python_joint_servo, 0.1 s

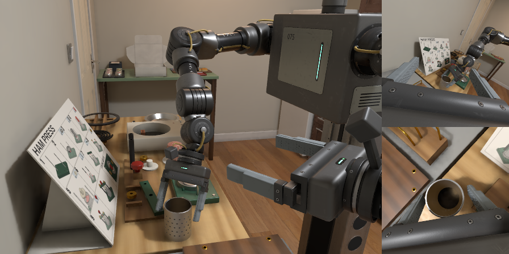R joints 90 -9 -122 83 -33 -20 -49, 544 141 907, 36 41 -84, 75 -66 0, 92. L joints 10 64 15 97 -59 44 -122, 497 419 1179, 45 -89 -7, -89 -45 9, 110. Torso joints 807. Camera 715 763 1364, -29 -89 -34, -95 30 2
right.servo_j([1.562, -0.155, -2.133, 1.451, -0.583, -0.342, -0.856])
right.gripper.move(0.092)
left.servo_j([0.171, 1.113, 0.259, 1.692, -1.033, 0.769, -2.134])
left.gripper.move(0.110)
torso.move(0.807)

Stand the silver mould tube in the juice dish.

right.servo_j([1.560, -0.153, -2.135, 1.456, -0.576, -0.354, -0.858])
right.gripper.move(0.060)
